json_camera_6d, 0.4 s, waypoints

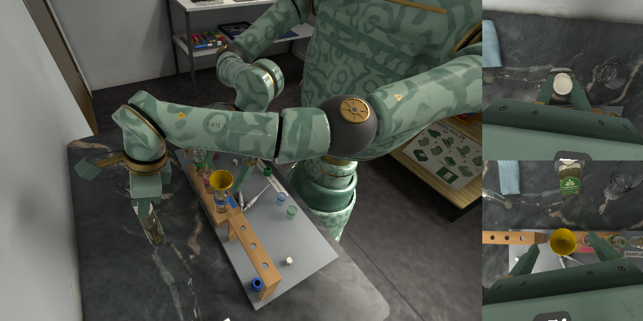R -42 25 545, -37 82 45, -67 -56 48, 96. L -203 90 492, -30 70 65, -32 -71 62, 33. Base. Camera 607, 6 -67 -74
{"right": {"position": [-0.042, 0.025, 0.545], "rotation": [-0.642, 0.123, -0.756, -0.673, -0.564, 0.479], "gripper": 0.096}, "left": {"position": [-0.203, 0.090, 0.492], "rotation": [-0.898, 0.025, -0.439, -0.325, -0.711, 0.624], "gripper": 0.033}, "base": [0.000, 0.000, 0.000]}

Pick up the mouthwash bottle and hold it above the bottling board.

{"right": {"position": [-0.017, -0.034, 0.525], "rotation": [-0.490, 0.069, -0.869, -0.802, -0.427, 0.418], "gripper": 0.096}, "left": {"position": [-0.190, 0.042, 0.444], "rotation": [-0.949, -0.076, -0.307, -0.161, -0.719, 0.676], "gripper": 0.024}, "base": [0.000, 0.000, 0.000]}
